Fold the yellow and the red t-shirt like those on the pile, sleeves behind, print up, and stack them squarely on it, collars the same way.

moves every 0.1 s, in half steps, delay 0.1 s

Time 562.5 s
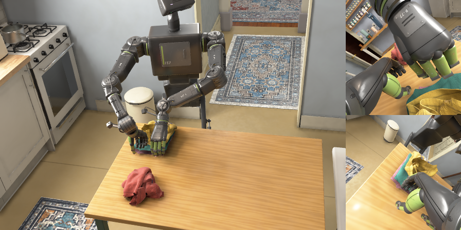C534 R428820651495599486529515595041t515519624i521575625m504575625r487574621l473577609e402755701 L453820643495599485529515594040t515481624i521425626m504426625r488425621l473423609e534749689

R499496503 L504496502
R497486502502506499500e502486496 L507486500502506499500
R493474505503512498500e496484498 L512474497504512499500
R487460506506520498500 L518462495506520498500
R484458508509526496500 L523456494508526497500
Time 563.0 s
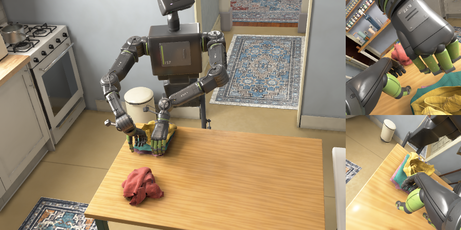C534 R426817651496599488535513593041t515519624i521575625m504575625r487574621l473577609e401753701 L455817642495599488535513593040t515481624i521425626m504426625r488425621l473423609e536747689

R481462508507528495500 L525460495508526497500
R480472509503528498500 L525470495504526499500
R481478511503530498500 L525476498502526499500e529474500
R480480514502530499500 L528478498502524499500
R480480516501530497500 L529480497502524499500
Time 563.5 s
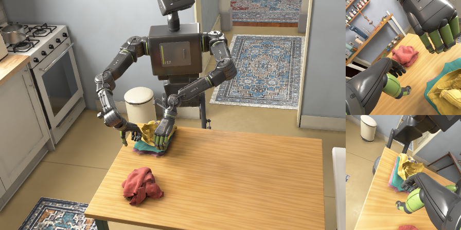C534 R420809653496600494559507580041t515519624i521575625m504575625r487574621l473577609e394751704 L461809641496600494557507582040t515481624i521425626m504426625r488425621l473423609e546738688

R481482518501530497500 L529482500502524499500
R481484518502530499500 L530484501502524499500
R481484518503530498500 L532484500502524499500
R480486521502530496500e461494531 L533486502502524499500
R480488524501528497500 L533486502502524499500
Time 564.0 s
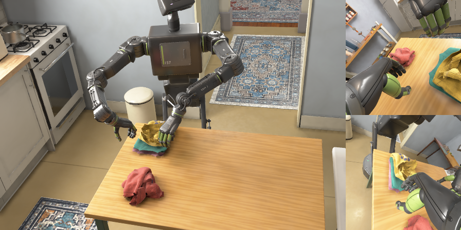C534 R414805657497600497580504560041t515519624i521575625m504575625r487574621l473577609e382751712 L469805640497600496574505567040t515481624i521425626m504426625r488425621l473423609e554734689

R480488524501528497500 L534488504502526499500e526500506
R481488525502530499500 L535490505502526499500e526508506
R479490526502530499500 L535490505501524497500
R479492526502530496500 L536494507501524497500
R479494529502530496500 L538492506502526499500
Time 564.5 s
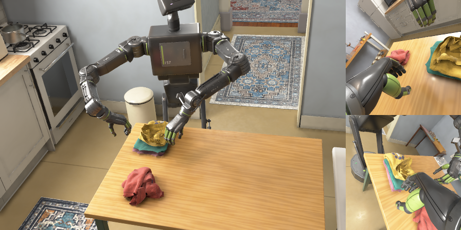C534 R408803664498600499594502535041t515519624i521575625m504575625r487574621l473577609e371750723 L478802641499600499588502548040t515481624i521425626m504426625r488425621l473423609e562735691

R479494529501528497500 L537494508502524499500
R483496524502522499500 L532496507502520499500
R488496518502516499500 L523498506502514499500
R497496509500510500500 L511498502500508500500
R501498504 L504498502
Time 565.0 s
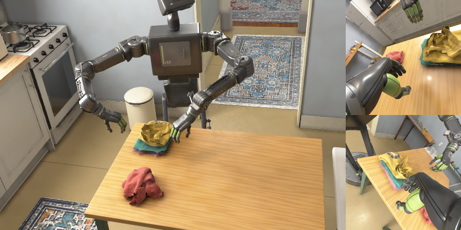C534 R403802670500600500599500514041t515519624i521575625m504575625r487574621l473577609e363750734 L486802642500600501595500531040t515481624i521425626m504426625r488425621l473423609e568740693

hold
hold
R516498506500498500500
R533498509
R548498511500496500500
R557500512
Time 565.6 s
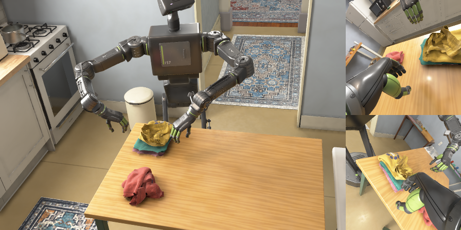C534 R406802670500600500599500514041t515519624i521575625m504575625r487574621l473577609e362750735 L486802642500600500595500531040t515481624i521425626m504426625r488425621l473423609e569740693

R559502513500496500500
R556502515e508502487
R552504513500496500500e508500487
R547506512
R543508510499496498500
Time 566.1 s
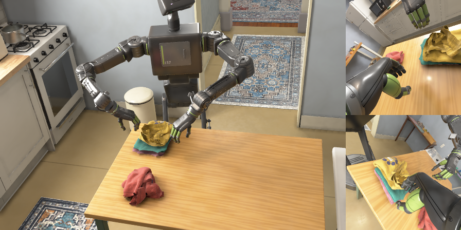C534 R421803673500600500598500518041t515519624i521575625m504575625r487574621l473577609e364751732 L486802642499600500595500531040t515481624i521425626m504426625r488425621l473423609e569740693

R538510510499496498500
R533510509500496500500
R527512508
R522512507500498500500
R517514508500498500500
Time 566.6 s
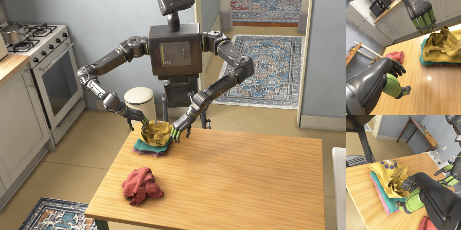C534 R431807675500600500598500521041t515519624i521575625m504575625r487574621l473577609e367753729 L486802642499600500595500531040t515481624i521425626m504426625r488425621l473423609e569740693

R513522505500498500500
R511532505
R508540504
R506544505
R505538504
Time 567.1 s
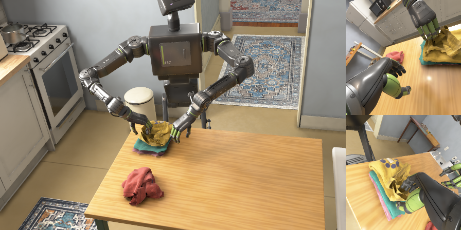C534 R434815676500600501597500522041t515519624i521575625m504575625r487574621l473577609e368757728 L486802642499600500595500531040t515481624i521425626m504426625r488425621l473423609e569740693

R502528503
R501514502e504500495
hold
hold
hold
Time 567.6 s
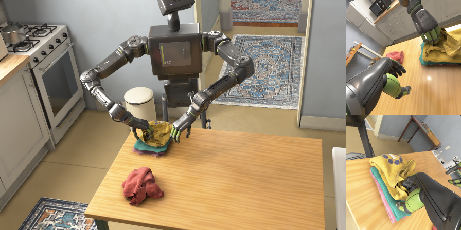C534 R435822677500600501597500522041t515519624i521575625m504575625r487574621l473577609e369759728 L486802642499600500595500531040t515481624i521425626m504426625r488425621l473423609e569740693

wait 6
Rt500505500i500496500m500495500r500496500l500495500
R500498500
R498498501i500496500m500495500r500496500l500495500
R498496501t500504500i500496500m500495500r500496500l500495500
R498496501t500504500m500495500r500496500l500495500
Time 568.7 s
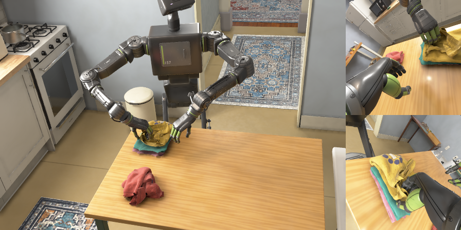C534 R434822676500600500597500522032t515523624i521571625m504570625r488571621l473572609e369759728 L486802642499600500595500531040t515481624i521425626m504426625r488425621l473423609e569740693

R498498501i500496500m500495500r500496500l500495500
R498498501t500504500i500496500m500495500r500496500l500495500
R498498501t500504500i500496500m500495500r500496500l500495500
R500498500t500504500i500496500m500495500r500496500l500495500
R500498500t500504500i500496500m500495500r500496500l500495500
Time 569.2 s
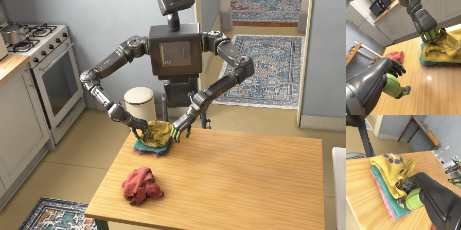C534 R433821676500600500597500522020t515529624i521565625m504562626r488564621l473564609e369759728 L486802642499600500595500531040t515481624i521425626m504426625r488425621l473423609e569740693

R498498501t500504500i500496500m500495500r500496500l500495500
R498498501t500504500i500496500m500494500r500496500l500495500
R498498501t500504500i500496500m500494500r500496500l500495500
Rt499505500i500496500m500494499r500496500l500495500
Rt499505500i500495500m500494499r500496500l500495500
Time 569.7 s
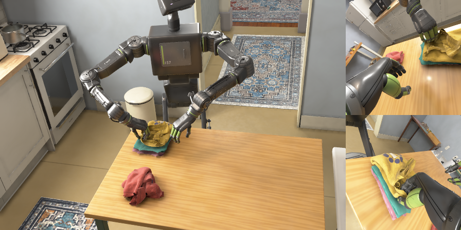C534 R433822676500600500597500522008t516534624i521559625m504554626r487558621l472556609e369759728 L486802642499600500595500531040t515481624i521425626m504426625r488425621l473423609e569740693

Rt500505500i500495500m500494500r500496500l500495500
Rt500506500i500495500r500495500l500496500
Rt500507500i500494500r500495500
Rt500508499i500493499r500495500
Rt500504498i500492498r500495500
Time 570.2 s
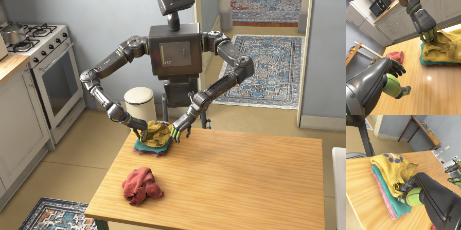C534 R433822676500600500597500522000t515537626i521555626m504550627r487552622l472550609e369759728 L486802642499600500595500531040t515481624i521425626m504426625r488425621l473423609e569740693

Rt501511497i499494498m500495498
Rt501517495i499492497m500494497
Rt502523492i498490496m501493496
hold
R500496500
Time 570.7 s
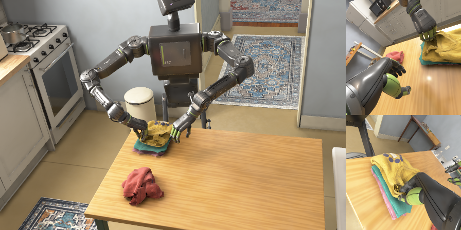C534 R433822676500600500597500522000t515538626i521553626m503549627r487547622l472549609e369759728 L486802642499600500595500531040t515481624i521425626m504426625r488425621l473423609e569740693

R499496496502500499500
R497496488506500498500
R493496483511500498500
R490496478512500497500
R491496477512500497500
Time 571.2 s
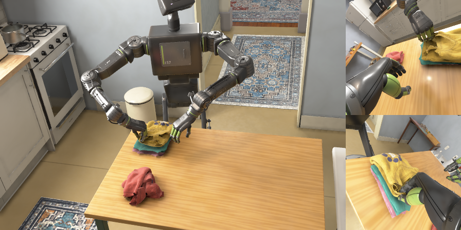C534 R432821673501600505597497522000t515538626i520553626m504549627r487547622l472549609e371759725 L486802642499600500595500531040t515481624i521425626m504426625r488425621l473423609e569740693

R494498477514500495500
R493500476517500496500
R491504477517500496500
R493506478517500496500
R495508479515500497500
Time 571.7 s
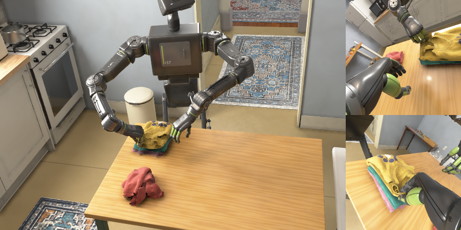C534 R429822666507597521597489521000t515538626i520553626m504549627r487547622l472549609e382762716 L486802642499600500595500531040t515481624i521425626m504426625r488425621l473423609e569740693

R496508483512500497500
R498506489509500499500
hold
hold
hold
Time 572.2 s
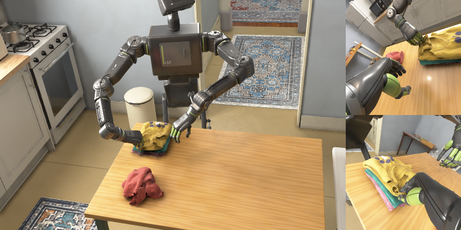C534 R428824663509595530597485520000t515538626i520553626m504549627r487547622l472549609e389763711 L486802642499600500595500531040t515481624i521425626m504426625r488425621l473423609e569740693

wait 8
L501498502
hold
Rt501517494i500492497m500496497r500502500l500501500
R499496503497500499500t501505497i500501499m499506499r499510501l499507501
R499496503496500501500t500491499i500512500m499514499r499515501l499518501
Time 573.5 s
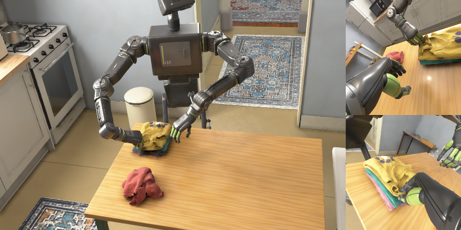C534 R428824663508595529597485520000t515539626i521553626m504550626r487548622l472550609e388763711 L486802642499600500595500531040t515481624i521425626m504426625r488425621l473423609e569740693

R499496503496500501500t500485499i500514500m500516500r500518501l500517500
R502494503496500501500t500483500i500516500m500511499r501511500
R502492503494500502500t500491500i500508499m500508500r501508499l501507499
R501492502i500502499r500505499l501505500
R498492501497500502500m500503500
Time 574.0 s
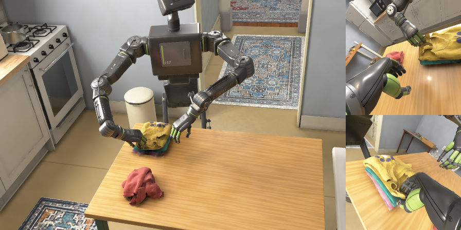C534 R428823663508597525597487521030t515524624i521570626m504567625r488567622l472569609e386763713 L486802642499600500595500531040t515481624i521425626m504426625r488425621l473423609e569740693

R498490501492500503500t500501500
R494484499486500505500
R490476500483500504500
R486472500483500504500e472478516
R482470505485500506500
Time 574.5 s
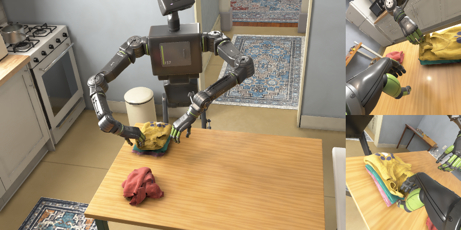C534 R426819662504599515597492522030t515524624i521569625m504569625r487570622l473572610e381760716 L486802642499600500595500531040t515481624i521425626m504426625r488425621l473423609e569740693

R481468508488498503500
R478464510491496501500
R475462512492496503500
R472458512492498503500
R470456513491498501500
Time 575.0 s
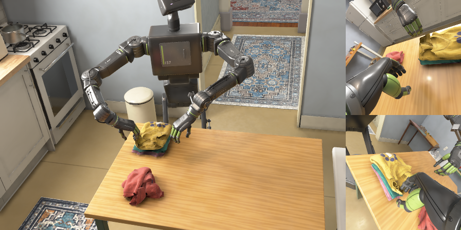C534 R419810664501600504597498525030t515524624i521569625m504569625r487570622l473572610e373755722 L486802642499600500595500531040t515481624i521425626m504426625r488425621l473423609e569740693

R476464511494498502500
R488482508497498502500
hold
hold
hold
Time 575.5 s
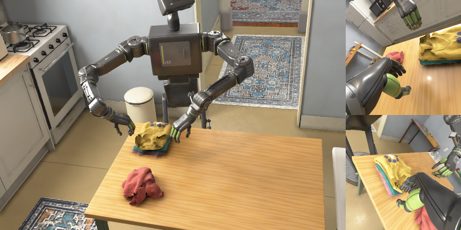C534 R415804665500600500597500526030t515524624i521569625m504569625r487570622l473572610e369752726 L486802642500600500595500531040t515481624i521425626m504426625r488425621l473423609e569740693

R507498503502494499500t500499500i500501500m500501500r500501500l500501500 L497498509501494497500t500498500i500503499r500504500l500504500
R509498503502486499500 L491498518501486497500t500489499i500508499m500502500
R513498505501480497500 L484498530502480496500t500496500i500503499m500501500
R517498508501474497500 L482498534503476498500t501487498i500507499m500504500e491464497
R520498508503470498500 L479498536503472498500t500499500i500501500m500500501
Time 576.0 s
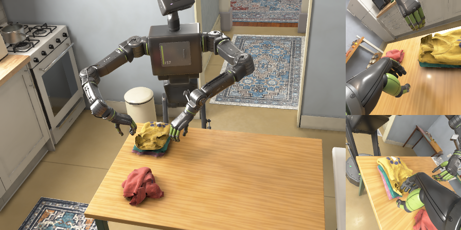C534 R417805665501600501593498537032t515524624i521570625m504570625r487571622l473573610e371752723 L483802646502600502591498542030t516474624i521431625m504427625r488429621l473427609e568737693

R520498508503470498500 L478498535504472495500t500491498i500505499m500502499
R520498511502470499500 L478500535504472495500t499507501i500497501m500501500
R520498511502470499500e524496474 L477500533504472495500
R521498510502472499500 L477500533504472495500
R522498511502472496500 L478500532504472495500
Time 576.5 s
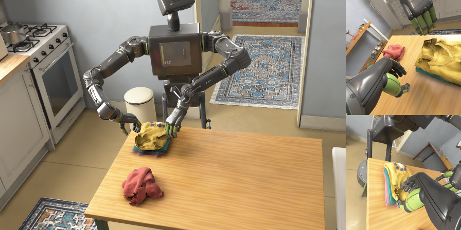C534 R422805668503600504578496562032t515524624i521570625m504570625r487571622l473573610e377752717 L477802655505600505577493564030t515475624i521431625m504429625r488429621l473427609e563727692

R523500513502470496500 L477498530505472497500
R523502513502470499500 L477500530505472497500
R522500511502472499500 L477500530504472495500e459490494
R523500513503472498500 L477502530504472495500e455490494
R522504514503470498500 L478504527504472495500
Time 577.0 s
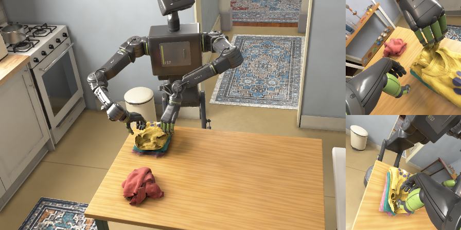C534 R428805670504600506558492581032t515524624i521570625m504570625r487571622l473573610e383753712 L470803663506599510557488581032t515477624i521430625m504429625r488429621l473427609e554724690

R525510515503470498500 L476508526507472495500
R526526516505472497500 L476522526508472497500
R526540516506474498500e534508482 L478536525509474496500
R522540514504478499500e531500481 L482536520507478495500
R516530509503484498500e526502485 L487526513503484498500
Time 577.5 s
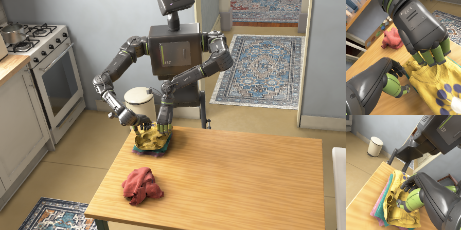C534 R434813674504599512534487593032t515524624i521570625m504570625r487571622l473573610e390756708 L463809670506598518534481592032t515477624i521430625m504429625r488429621l473427609e541726689

R509514506502492499500 L494514509502492499500
R503502505
hold
hold
R501504502 L503506501498500501500
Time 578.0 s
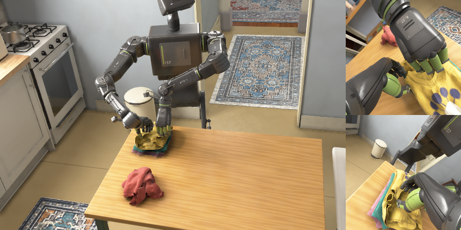C534 R435816675504599513529486595032t515524624i521570625m504570625r487571622l473573610e393756706 L462812671506598520528479594032t515477624i521430625m504429625r488429621l473427609e537728689

R501510502498500501500 L503512501494500502500
R502512503 L501516502494500502500
R502512503497500499500 L501514502494500502500
R502514503496500501500 L501514502492500503500
R502514503 L501514502492500503500e506522498
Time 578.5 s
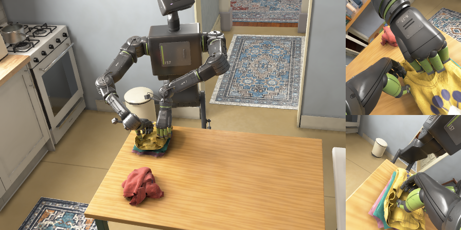C534 R435819675504599512529488595032t515524624i521570625m504570625r487571622l473573610e393757706 L461816670505599515529484595032t515477624i521430625m504429625r488429621l473427609e537730688

R501512502498500501500 L501516502494500502500e506528498
R501510502 L503514501494500502500e506530498
R501506502498500501500 L500506500
hold
L502500503
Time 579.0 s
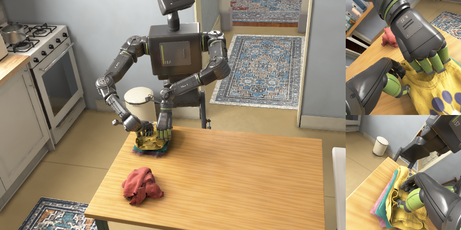C534 R435822675503599510529489595032t515524624i521570625m504570625r487571622l473573610e393758707 L461819670503599510529489595032t515477624i521430625m504429625r488429621l473427609e538736688

hold
hold
Rt500505500i500495500m500495500r500495500l500496500 L502498499t500496500i500505500m500504500r500504500l500505500
R501498497 L502498496
R499498496t500505500i500495500m500495500r500495500l500495500 L501498497i500505500m500504500r500504500l500505500
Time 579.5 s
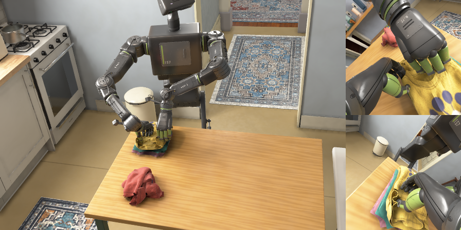C534 R435822675503599510529489595027t515526624i521568625m504568625r487569622l473571610e393759707 L461819670503599510529489595028t515475624i521433625m504431625r488431621l473430609e538736688

R501498497t500504500i500495500m500495500r500495500l500495500 L499498496t500497500i500505500m500504500r500504500l500505500
R501498497t500504500i500495500m500495500r500495500l500495500 L499498496t500497500i500505500m500504500r500504500l500505500
R501496497t500504500i500495500m500495500r500495500l500494500 L501498497i500505500m500504500r500504500l500505500
R501496497t500504500i500494500m500495500r500495500l500494500 L501498497t500497500i500506500m500505500r500504500l500505500
R501498497t500504500i500494500m500495500r500495500l500494500 L501498497t500497500i500506500r500504500l500505500
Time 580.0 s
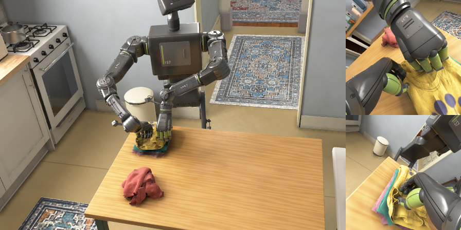C534 R434822674503599510529489595014t515532624i521561626m504560625r487561622l473563610e394759706 L461819668503599510529489595017t515471624i521440626m504438625r488437621l472437609e537737688

R501498497t500504500i500494500m500495500r500495500l500494500 L501498497t500496500i500506500m500505500r500504500l500505500
R501498497t500505500i500493500m500495500r500495500l500494500 L501498497t500496500i500506499m500505500r500504500l500505500
Rt500505500i500493499m500495500r500494500l500494500 Lt500496500i500506499m500505500r500504500l500505500
Rt500506500i500491499m500495500r500494500l500494499 Lt500496500i500505499m500505500r500505500l500505500
Rt500507500i500492498m500494500r500494500l500495499 Lt500496500i500504500m500505500r500505500l500505500
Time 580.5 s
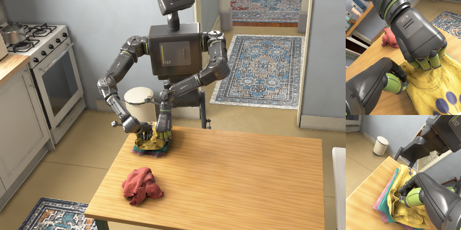C534 R434822673503599510529489595002t515536625i521554626m504553626r487553622l472553610e395759705 L460819667503599510529489595003t515465624i521449625m504445625r488444621l472445609e537737688

R501498502t500508499m500495500r501495500 Lt500496500i500504499m500505500r500505500l500505500
Rt500509499i499496499 Lt500495500m500505500r500505500
Rt501507498i499496499 Lt500494500m500505500r500505500
Rt502512496i499493497m501497498 Lt500493499r500504500
Rt502516494i499491497m501495498 Lt500491499
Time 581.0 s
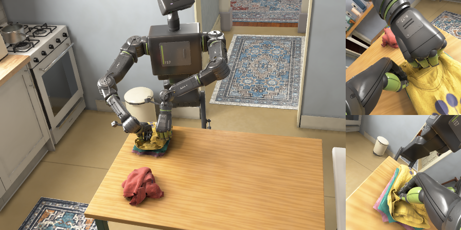C534 R434823672503599510529489595000t514542625i521549625m504548626r488547622l472549609e395758705 L460819667503599510529489595000t515463625i521450625m504453626r487451622l472451609e537737688

Rt502517493i499490496m501495497 Lt500493498i500502499
Ri499490496 Lt501488496i499505498m500502498
Rt503515494 Lt501483494i499509497m500504498
Lt502482493i499510496
hold
Lm501504498
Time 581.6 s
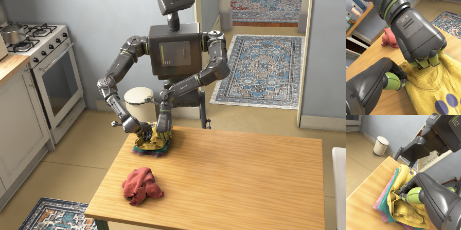C534 R434823672503599510529489595000t514544624i522549625m504547625r488547622l472549609e395758705 L460819667503599510529489595000t514458624i522448626m504453625r488453622l472451609e537737688

Lt502487495i498508497
hold
hold
hold
R501486502 L500488500
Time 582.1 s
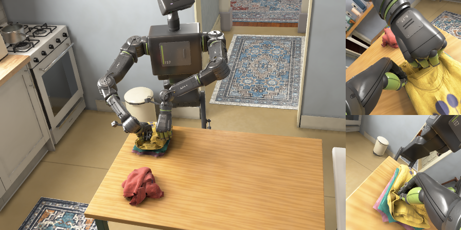C534 R434823672503599510529489595000t514544624i522549625m504547625r488547622l472549609e395758705 L460819667503599510529489595000t514456624i521449626m504453626r488453622l472451609e537737688

R501476502497500499500 L500480500503500501500
R502474503 L502478499504500499500
R502474503498500501500 L501478497504500499500
R504474502498500501500 L501478497504500499500
R503474501497500502500 L502478499504500499500
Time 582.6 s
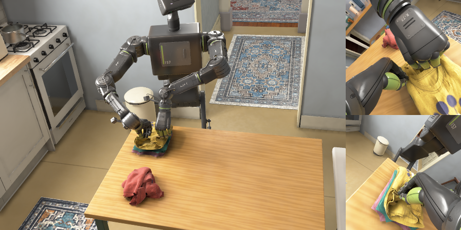C534 R434817672503600509529491595000t514544624i522549625m504547625r488547622l472549609e393756706 L460815666504599513529486595000t514456624i521449626m504453626r488453622l472451609e538735688

R501474502 L502478499503500498500
R501476502 L502480499503500498500e494482502
R501484502 L500486500t501498500i500503499m500498499r500496500l500497500e498488501
Rt501501500i499500500m500503500r500504500l500504500 Lt501501500i500501499m499497499l500496500
hold
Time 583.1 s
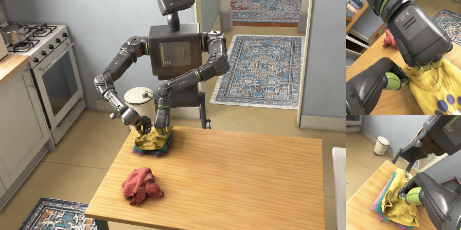C534 R434812672502600507529493595000t514544624i522549625m504547625r488547622l472549609e392754706 L460810666505599516529483594000t514457624i521449626m504451626r488451621l472450609e537731688

Lt501499499
R502498503i499498499 Lt501497499i500503499
Rt501502499 Lm500501500
Lm501501500
Rt501503499m500499499
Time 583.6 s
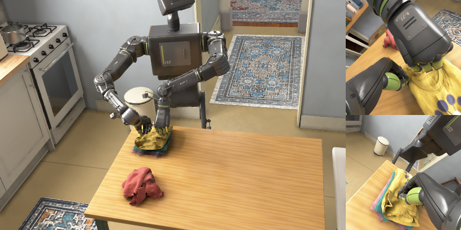C534 R434812672502600507529492595000t514543625i521551626m504550625r488551622l472553609e392754706 L460811666505599516529483594000t514457624i522448626m503450625r488449622l472447609e537731688

Rt501504499 Li499502499
hold
hold
Lt501498499
Rt501503499
Ri500498499
hold
Lt500498499
Rt501503498
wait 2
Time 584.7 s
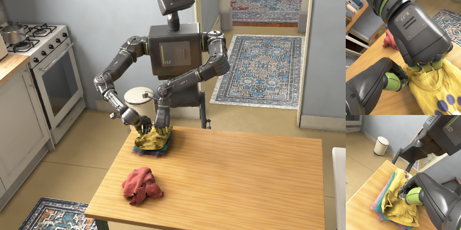C534 R434812672502600507529492595000t514543624i522552626m504550625r488551622l472553609e392754706 L460811666505599516529483594000t514457623i521448625m504450625r488449622l472447609e537731688

R498494504499506498500 L507496503499506503500i500502500
R495492506502514496500t500498500i500502501m500504501r499504500l499504501 L509492503496512505500t500503500i501497501m500496500r500496501l500496501
R490490510507520495500t500486501i501515502m500510501r499514501l499513502 L514488503492518506500t500515501i501488502m500491500r499486501l499486501
R486490512507524495500t500476501i501522501m500520502r500523500l500517501 L518488505488524508500t500523501i502478500m500481501r500481501l500478500
R486490512507528495500t500477500i500521499m500521500l501518500e474498515 L518490505488528511500t500522501i499481500m500479501r500479500
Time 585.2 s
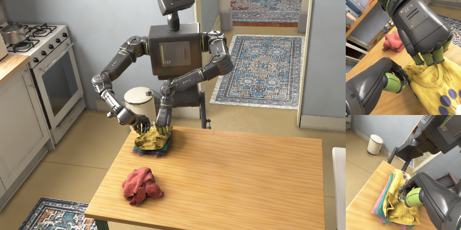C534 R432811673506599510539489591007t514536624i522559627m504556626r487559622l471561610e389754708 L462809666503599512540488591007t514465624i522442627m504444625r487441622l471439610e542731688

R486490512508528494500m500514499r501510499l501510499 L518490505490528510500i499487499m500485500r501488499l501491499
R485490510507528493500t500495500i499505499m500507499r500505499l501508499 L518490505490526510500i499494499m500492499r500494499l501495499
R486492512507528493500 L515492504490526510500t501501500e538498506
R488494511507526493500t501501500i499499499 L515496504490526510500e533498506
R491496511508526494500i499499500m500501500 L515494504490526510500i499500500l500499500e542504508
